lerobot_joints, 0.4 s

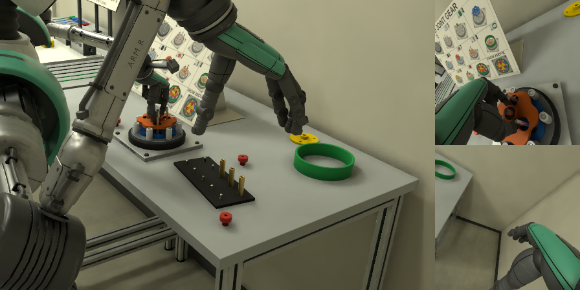R joints 20 81 45 116 92 -111 21, 343 -415 1213, 0 0 -100, 100 0 0, 96, tips 15 -12 123, 21 106 124, 4 106 125, -13 107 122, -28 104 102. L joints 71 82 -69 137 47 -97 101, 412 325 931, 1 0 -100, -66 -75 -1, 17, tips 15 -24 124, 15 -68 126, 7 -45 63, -10 -43 56, -22 -42 51. Torso joints 236. Base. Camera 88 -1000 1469, 32 85 -41, 94 -32 7
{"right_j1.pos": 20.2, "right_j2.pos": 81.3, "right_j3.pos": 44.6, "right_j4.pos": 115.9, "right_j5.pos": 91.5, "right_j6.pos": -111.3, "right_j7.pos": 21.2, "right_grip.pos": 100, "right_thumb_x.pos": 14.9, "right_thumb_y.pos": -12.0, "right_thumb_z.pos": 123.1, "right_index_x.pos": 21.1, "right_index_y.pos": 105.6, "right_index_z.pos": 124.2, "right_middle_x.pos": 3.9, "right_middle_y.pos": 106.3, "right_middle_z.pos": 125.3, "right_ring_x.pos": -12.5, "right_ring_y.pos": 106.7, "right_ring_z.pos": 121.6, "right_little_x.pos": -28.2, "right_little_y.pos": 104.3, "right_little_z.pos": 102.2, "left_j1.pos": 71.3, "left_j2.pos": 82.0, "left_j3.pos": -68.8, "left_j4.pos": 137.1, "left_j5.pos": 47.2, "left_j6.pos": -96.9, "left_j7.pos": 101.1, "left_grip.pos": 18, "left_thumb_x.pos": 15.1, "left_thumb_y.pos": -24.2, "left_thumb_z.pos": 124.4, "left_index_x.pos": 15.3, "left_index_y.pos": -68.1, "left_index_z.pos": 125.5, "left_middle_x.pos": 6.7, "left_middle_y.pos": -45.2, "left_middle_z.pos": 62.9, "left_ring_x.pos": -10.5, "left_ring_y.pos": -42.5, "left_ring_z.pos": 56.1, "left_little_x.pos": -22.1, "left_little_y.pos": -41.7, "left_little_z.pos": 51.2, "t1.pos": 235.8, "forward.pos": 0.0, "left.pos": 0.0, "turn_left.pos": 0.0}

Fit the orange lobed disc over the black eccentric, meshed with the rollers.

{"right_j1.pos": 20.2, "right_j2.pos": 81.4, "right_j3.pos": 44.6, "right_j4.pos": 115.9, "right_j5.pos": 91.5, "right_j6.pos": -111.2, "right_j7.pos": 21.2, "right_grip.pos": 100, "right_thumb_x.pos": 14.9, "right_thumb_y.pos": -12.0, "right_thumb_z.pos": 123.1, "right_index_x.pos": 21.1, "right_index_y.pos": 105.6, "right_index_z.pos": 124.3, "right_middle_x.pos": 3.9, "right_middle_y.pos": 106.3, "right_middle_z.pos": 125.3, "right_ring_x.pos": -12.6, "right_ring_y.pos": 106.7, "right_ring_z.pos": 121.6, "right_little_x.pos": -28.2, "right_little_y.pos": 104.3, "right_little_z.pos": 102.2, "left_j1.pos": 70.5, "left_j2.pos": 82.1, "left_j3.pos": -69.3, "left_j4.pos": 137.0, "left_j5.pos": 46.2, "left_j6.pos": -96.1, "left_j7.pos": 101.5, "left_grip.pos": 3, "left_thumb_x.pos": 15.7, "left_thumb_y.pos": -33.0, "left_thumb_z.pos": 122.5, "left_index_x.pos": 16.4, "left_index_y.pos": -58.6, "left_index_z.pos": 123.5, "left_middle_x.pos": 6.7, "left_middle_y.pos": -44.4, "left_middle_z.pos": 63.0, "left_ring_x.pos": -10.7, "left_ring_y.pos": -42.7, "left_ring_z.pos": 55.9, "left_little_x.pos": -21.6, "left_little_y.pos": -41.7, "left_little_z.pos": 51.0, "t1.pos": 235.8, "forward.pos": 0.0, "left.pos": -0.2, "turn_left.pos": 0.0}
